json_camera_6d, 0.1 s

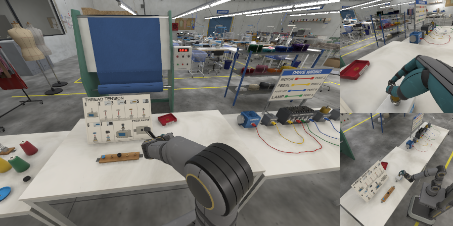R -30 128 698, -28 13 95, 93 -21 30, 3, tips 13 29 104, 13 52 105, 6 37 54. Base. Camera 636, 0 -82 -57
{"arm": {"position": [-0.030, 0.128, 0.698], "rotation": [-0.236, -0.970, 0.060, 0.930, -0.207, 0.303], "gripper": 0.003, "thumb": [0.013, 0.029, 0.104], "index": [0.013, 0.052, 0.105], "middle": [0.006, 0.037, 0.054]}, "base": [0.000, 0.000, 0.000]}

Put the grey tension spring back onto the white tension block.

{"arm": {"position": [-0.022, 0.133, 0.703], "rotation": [-0.235, -0.970, 0.061, 0.931, -0.207, 0.300], "gripper": 0.000, "thumb": [0.013, 0.035, 0.103], "index": [0.014, 0.045, 0.103], "middle": [0.006, 0.037, 0.055]}, "base": [0.000, 0.000, 0.000]}
